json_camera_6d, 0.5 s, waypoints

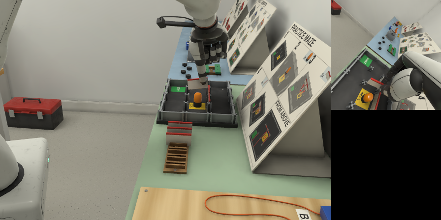R 118 -103 1066, 11 89 44, 14 -45 88, 0, tips 21 57 176, 24 77 178, 9 64 89, -15 60 80, -31 59 72. Camera 442, 1 -91 -41
{"arm": {"position": [0.118, -0.103, 1.066], "rotation": [-0.984, 0.032, 0.178, 0.144, -0.451, 0.881], "gripper": 0.000, "thumb": [0.021, 0.057, 0.176], "index": [0.024, 0.077, 0.178], "middle": [0.009, 0.064, 0.089], "ring": [-0.015, 0.060, 0.080], "little": [-0.031, 0.059, 0.072]}}

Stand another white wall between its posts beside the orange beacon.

{"arm": {"position": [0.118, -0.099, 1.070], "rotation": [-0.982, 0.038, 0.182, 0.145, -0.463, 0.874], "gripper": 0.000, "thumb": [0.024, 0.074, 0.170], "index": [0.026, 0.060, 0.171], "middle": [0.009, 0.064, 0.089], "ring": [-0.015, 0.061, 0.079], "little": [-0.030, 0.059, 0.072]}}
